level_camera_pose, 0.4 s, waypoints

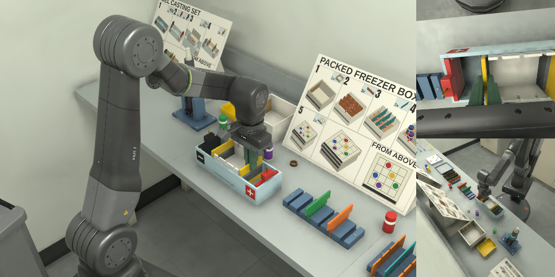R 67 826 964, 1 100 -1, -65 1 76, 5. Camera 906, -4 60 80, 100 6 0
R517707491501600499435501576005

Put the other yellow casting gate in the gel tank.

R517707491501600500435501576018
